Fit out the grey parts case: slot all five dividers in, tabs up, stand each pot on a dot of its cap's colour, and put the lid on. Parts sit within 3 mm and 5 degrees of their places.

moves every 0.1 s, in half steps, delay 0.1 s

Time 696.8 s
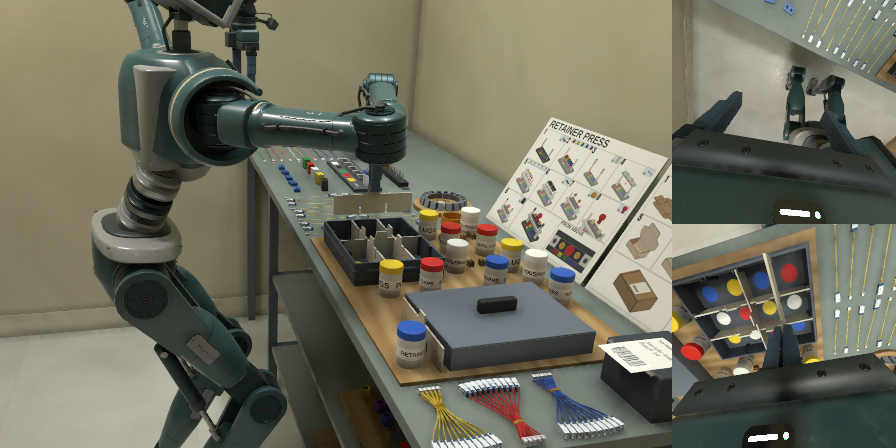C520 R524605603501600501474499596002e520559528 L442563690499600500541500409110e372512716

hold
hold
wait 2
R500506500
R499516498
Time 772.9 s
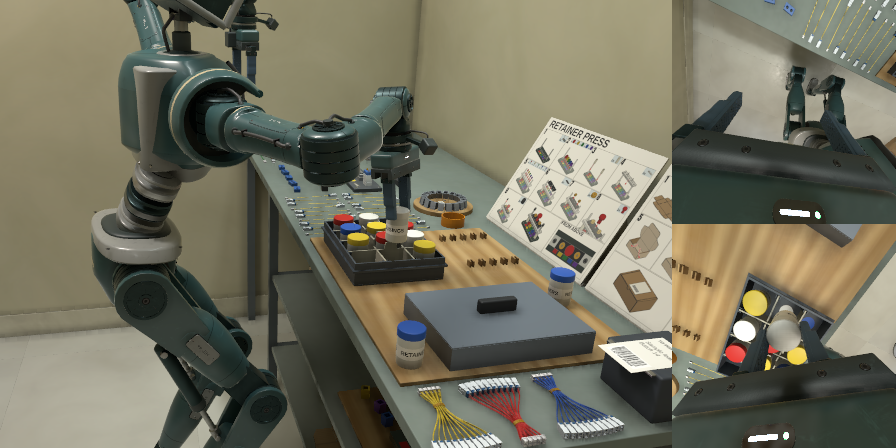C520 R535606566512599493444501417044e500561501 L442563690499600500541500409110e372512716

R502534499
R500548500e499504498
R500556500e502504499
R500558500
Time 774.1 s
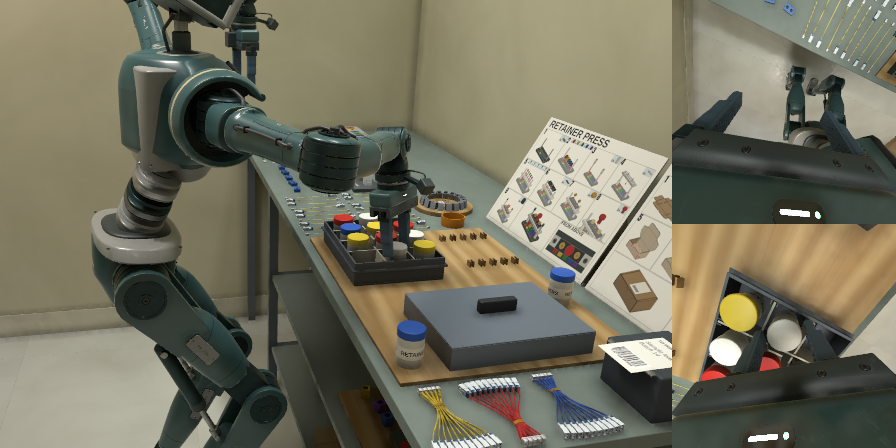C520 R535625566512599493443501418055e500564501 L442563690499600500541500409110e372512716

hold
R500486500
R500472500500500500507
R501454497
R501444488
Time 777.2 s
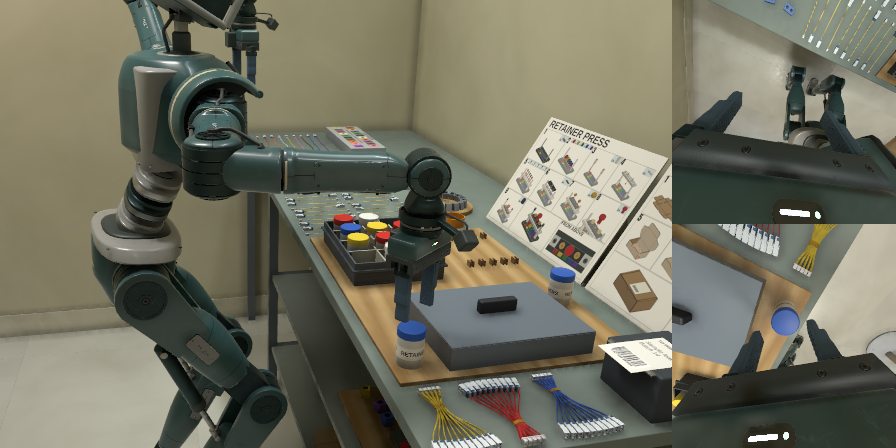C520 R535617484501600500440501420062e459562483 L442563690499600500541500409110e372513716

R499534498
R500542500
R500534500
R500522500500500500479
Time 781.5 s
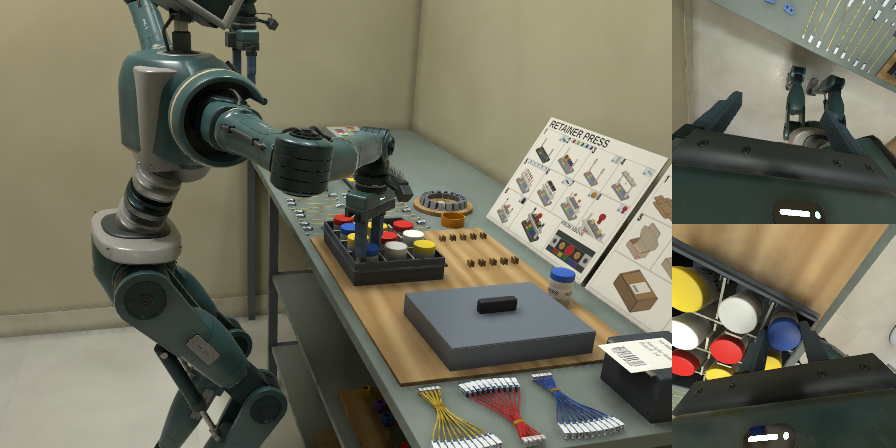C520 R521625562501600501443501418044e489563493 L442563690499600500541500409110e372513716

hold
hold
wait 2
R500486500
R502470499500498500507
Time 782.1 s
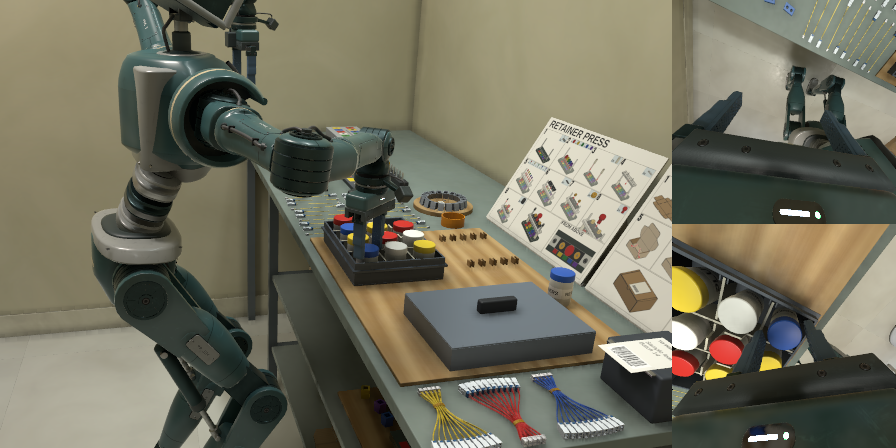C520 R521625562501600500443501418054e489563493 L442563690499600500541500409110e372513716

R514452497
R533444494499500498500
R568458487495500496500
R598480481494498492500
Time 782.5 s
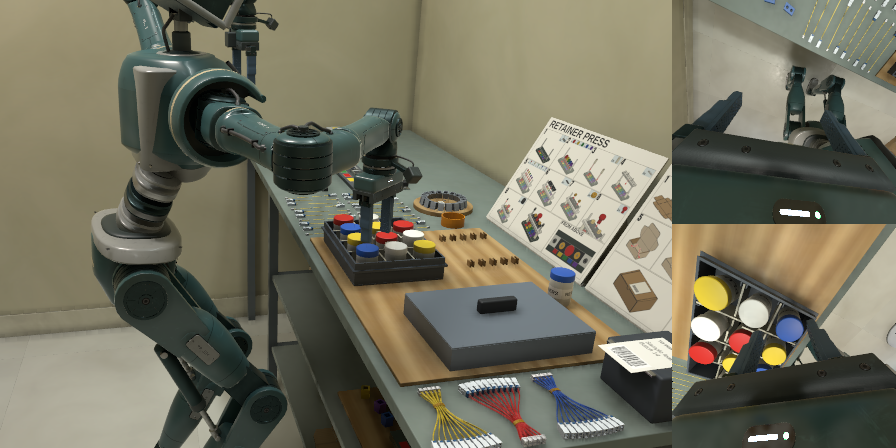C520 R526615561502600500444501417061e490563493 L442563690499600500541500409110e372512716

R620494476494496492500e536496526 Le502500499
R630498473493496490500
R632498472494496488500
R632502472494496488500
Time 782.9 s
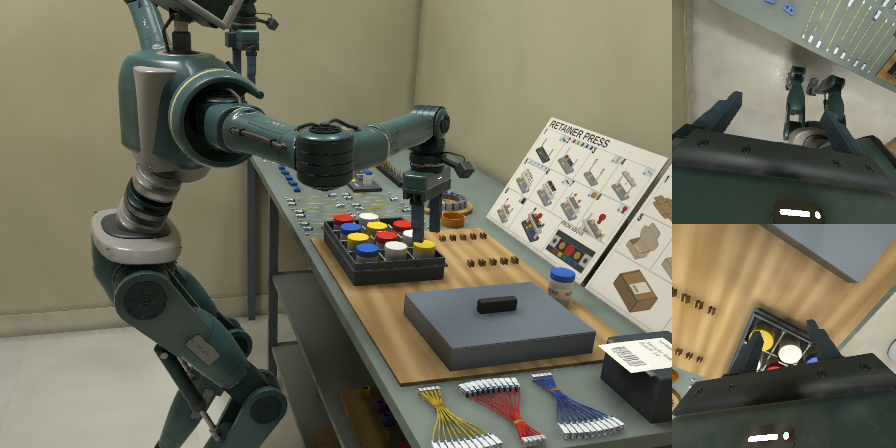C520 R551613556508600495446500416061e498562499 L442563690499600500541500409110e372513716

R635502473494496488500
R635502473494496488500
R636502472494496488500
R632500472492496489500
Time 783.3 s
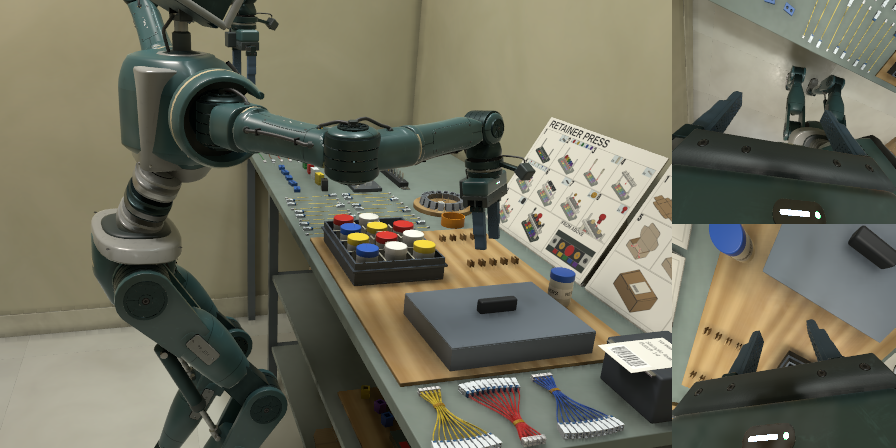C520 R583613549516598491448501414061e511563513 L442563690499600500541500409110e372513716

R622500475494496489500
R611500479494498489500
R590506482495498491500
R566510488496498493500
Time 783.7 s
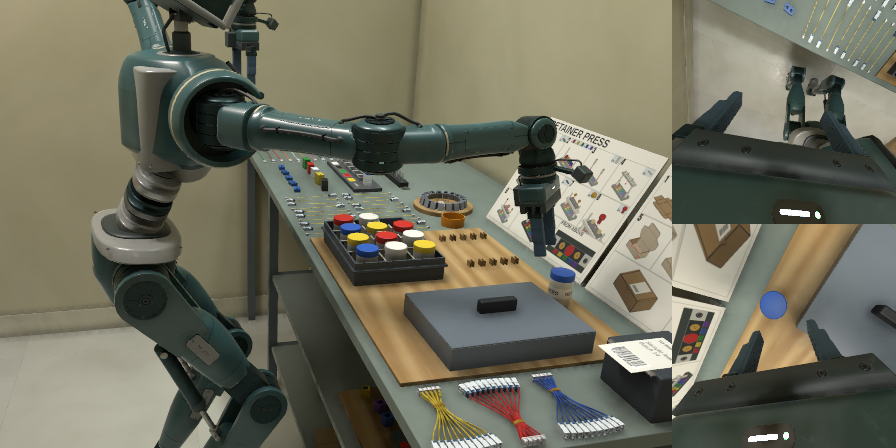C520 R606613545522597488450501413061e521563531 L442563690499600500541500409110e372513716

R540514490497498495500
R520514494
R505510497
R502504499
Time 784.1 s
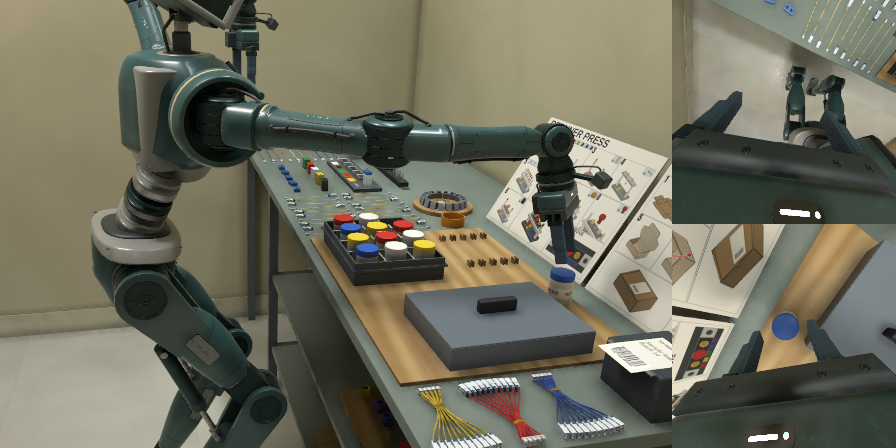C520 R612615543524596488451501413061e524564538 L442563690499600500541500409110e372513716

hold
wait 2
R500508500
R502520499499500498500
R502534499
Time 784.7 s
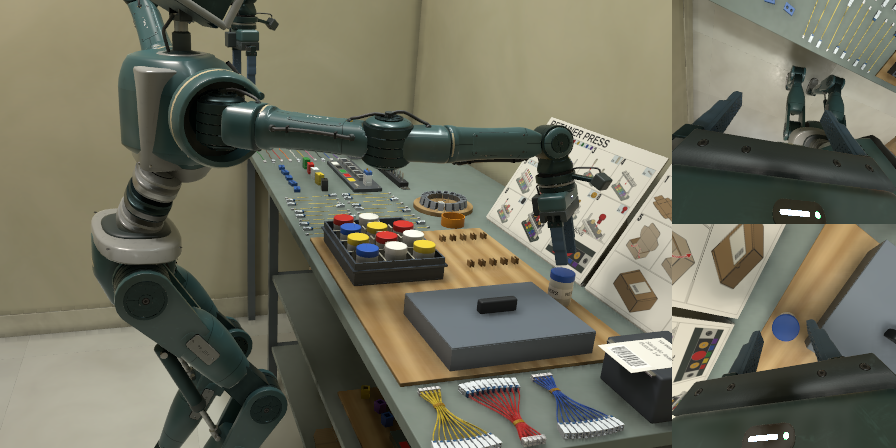C520 R612617543524596487451501413061e524565538 L442563690499600500541500409110e372513716

R500544500
R499536503
R501520502500500500479
R500510500
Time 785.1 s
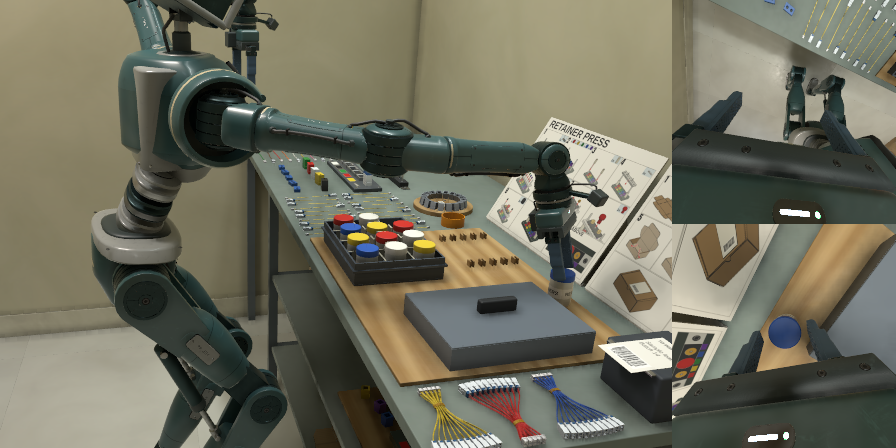C520 R612624543525596487451501413061e524568539 L442563690499600500541500409110e372513716

R500506500
hold
hold
hold
R500488500500500500496
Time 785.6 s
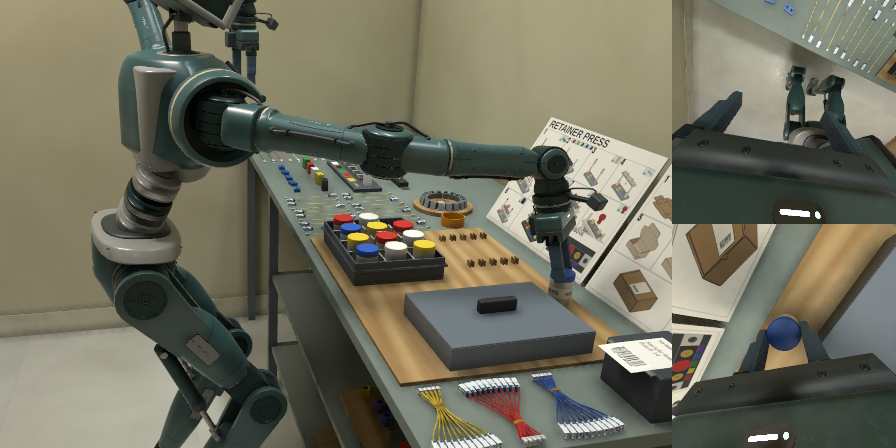C520 R612625543525596487451501413044e524568539 L442563690499600500541500409110e372513716

R499468503
R487432514
R469408527
R450414546e479460448
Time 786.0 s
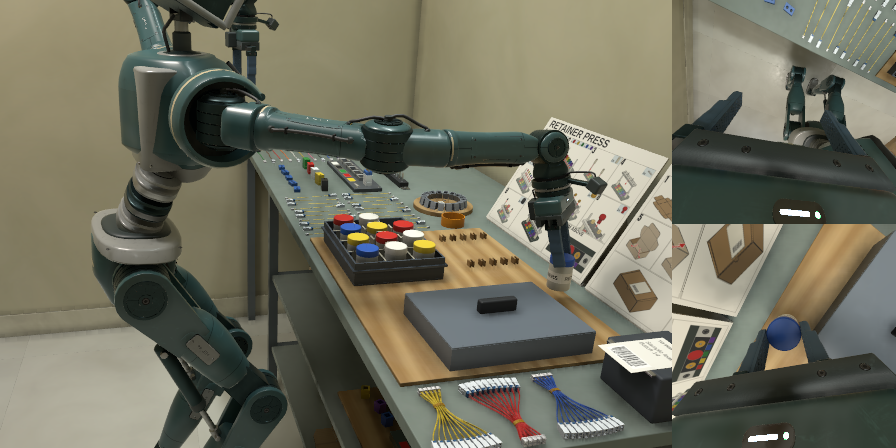C520 R610615546525596487451501413044e523565536 L442563690499600500541500409110e372513716

R433434562e479470450
R416456577e484480461
R405478590
R397494596
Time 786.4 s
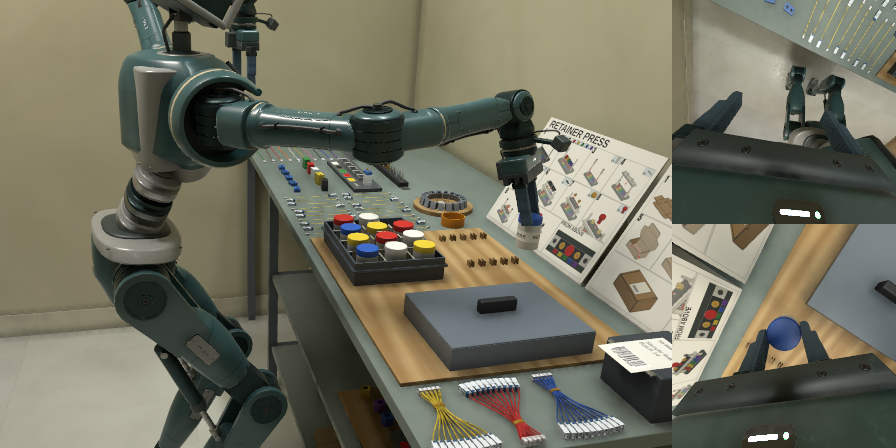C520 R592602562526596486451501413044e518559524 L442563690499600500541500409110e372513716

R394498600
R394500600
R394502600
R394502600
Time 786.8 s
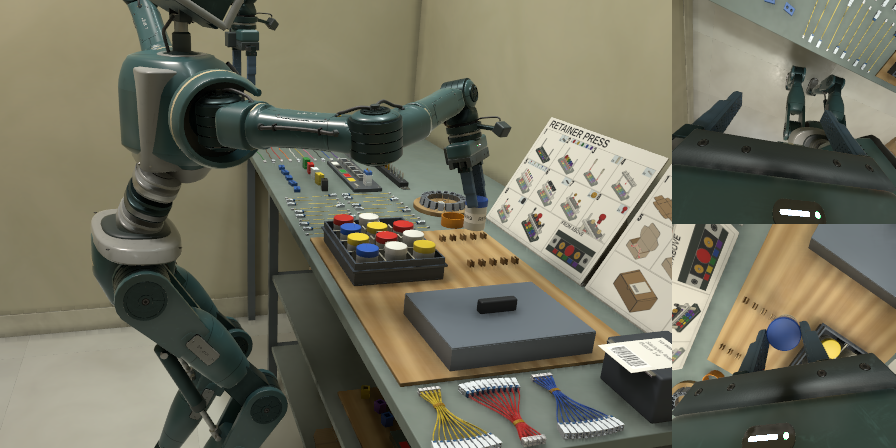C520 R572602580526596486451501413044e518559524 L442563690499600500541500409110e372513715

R394502600e521492550
R396502599
R400502597
R413506584
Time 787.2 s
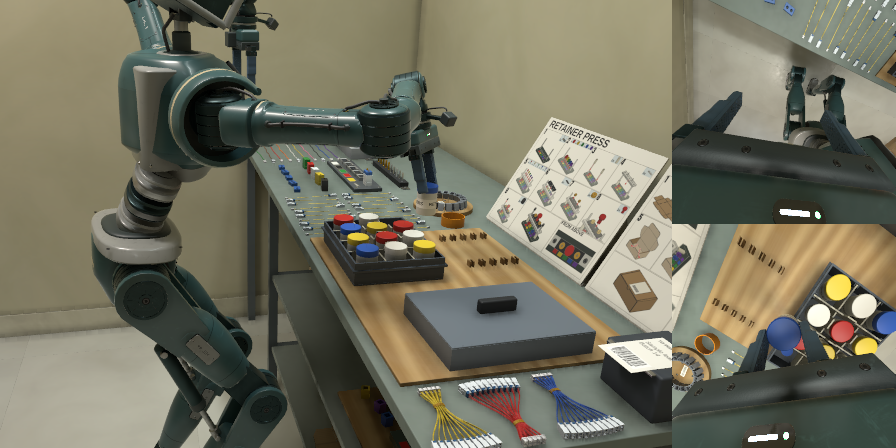C520 R550602602525596486451501413044e522558533 L442563690499600500541500409110e372512716

R435512561
R459518539
R479518520
R493512508
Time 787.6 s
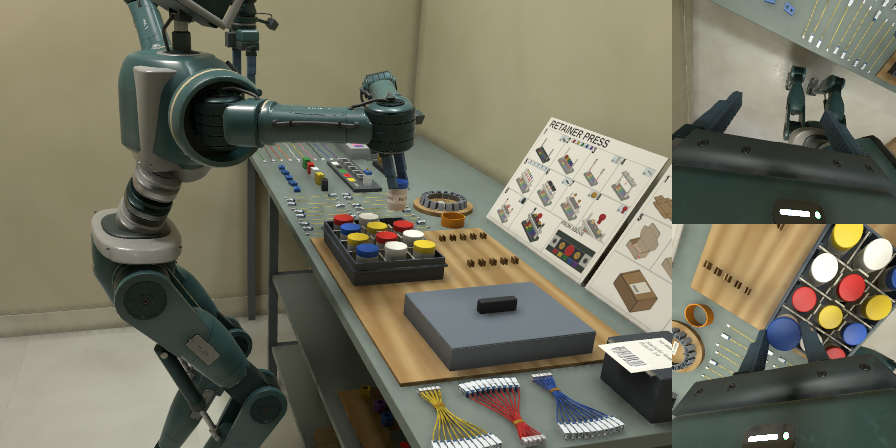C520 R537605614525596487451501413044e526559545 L442563690499600500541500409110e372512716

hold
R500502500
hold
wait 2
R502506499
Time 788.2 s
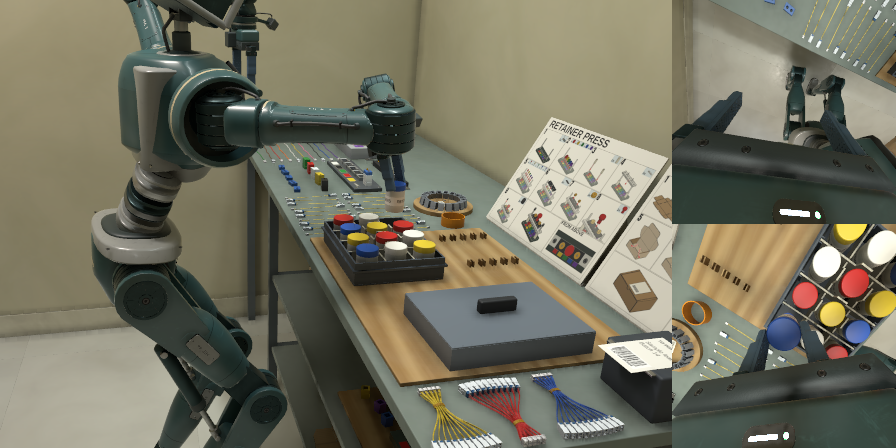C520 R537606614525596487451501413044e526559546 L442563690499600500541500409110e372512716

R501514497
R501532497
R500550500
R500558500
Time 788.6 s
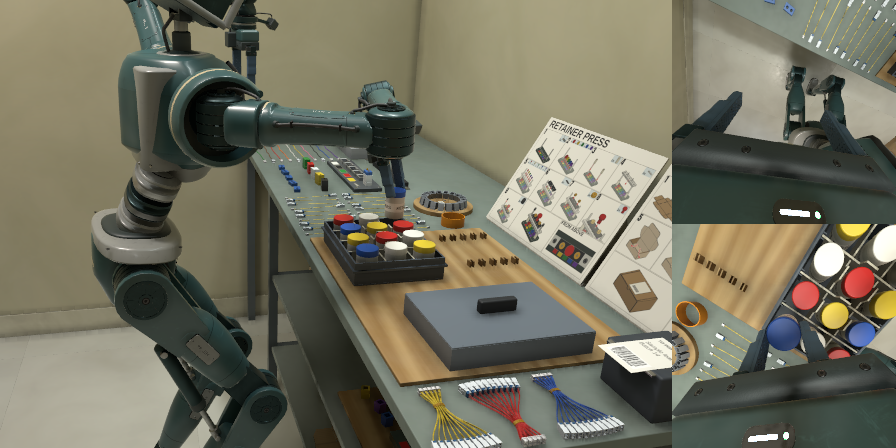C520 R538611613525596487451500413044e526561545 L442563690499600500541500409110e372512716

R500556500
R500548500
R498536501e500508500
R498522501
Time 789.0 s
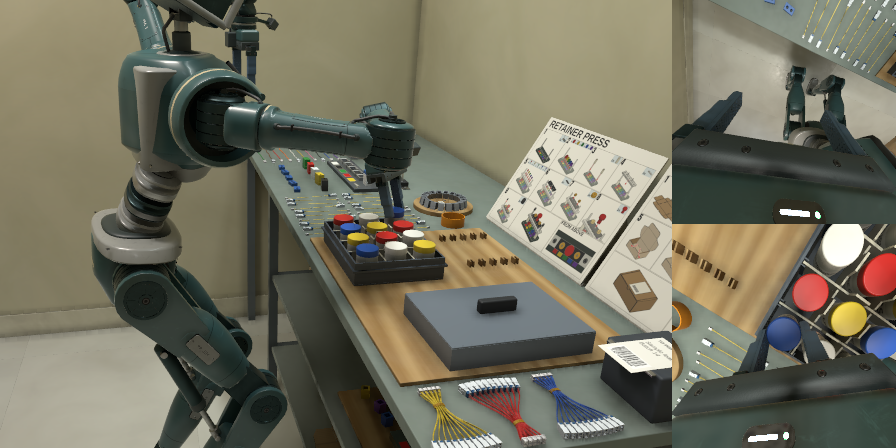C520 R538623614525596487451500413044e525567545 L442563690499600500541500409110e372513716

R500510500501500502511
hold
R500500500500500500500
hold
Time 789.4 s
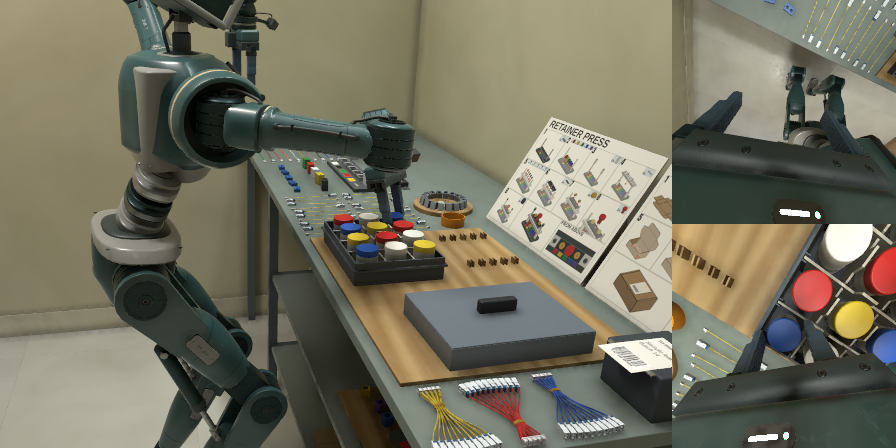C520 R538625614524596487451501413055e525567545 L442563690499600500541500409110e372513716

R500500500
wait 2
R500484500
R500466500500500500482
R502450495
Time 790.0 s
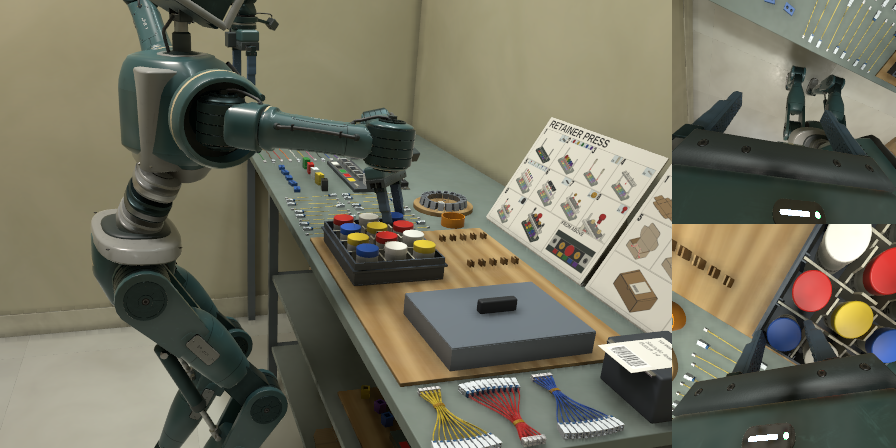C520 R538622614524596487451501413055e525566545 L442563690499600500541500409110e372513716

R507446483501496502500
R518462452502490504500
R530484419503482505500
R539498394504476507500
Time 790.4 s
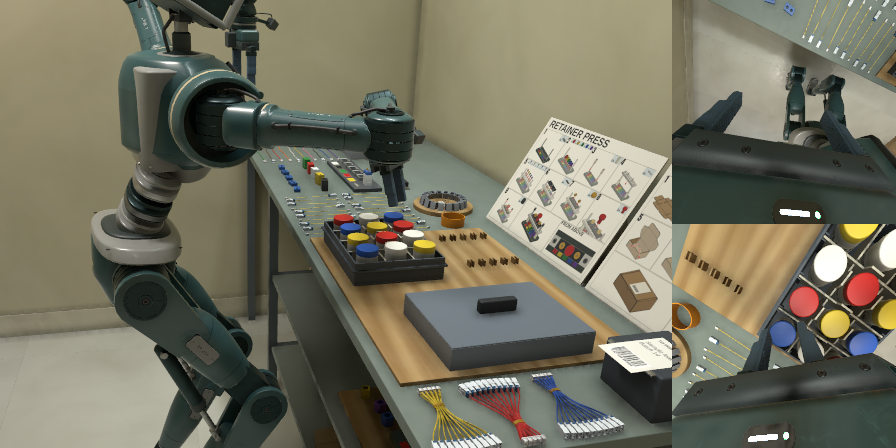C520 R540613606523597489455501411037e522562534 L442563690499600500541500409110e372513716

R545502378503472510500
R545500370503470510500
R546500368503470510500
R547502370501470511500
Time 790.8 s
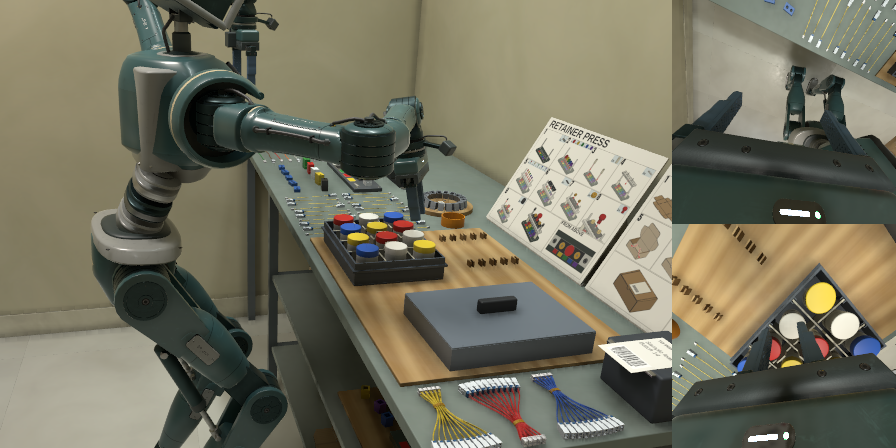C520 R550613580519598496475501403037e509563510 L442563690499600500541500409110e372513716

R548500371500470509500
R546500368500468509500
R544500369500468509500
R545500370498470510500e475494477
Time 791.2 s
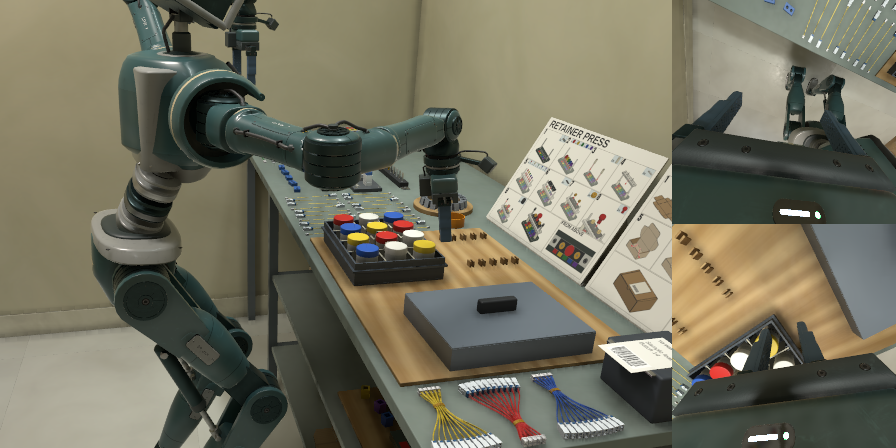C520 R559613555513599500494501400037e499563500 L442563690499600500541500409110e372513716

R546500368498470510500e487494489
R545500373498470510500e499496498
R542502381497472508500e510500506
R534504406497478506500e517500511
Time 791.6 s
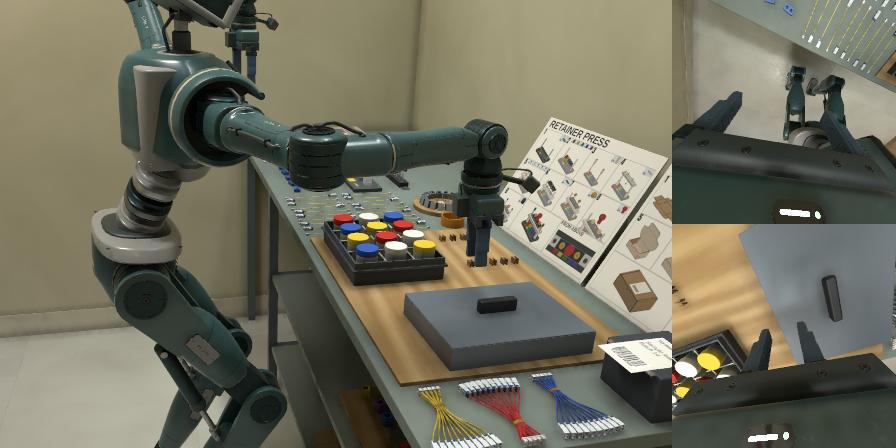C520 R569613524504600502518501402037e496562498 L442563690499600500541500409110e372512716

R524510433496484505500e517502511
R513514464497490504500e511502508
R506514486e505502504
R503508496
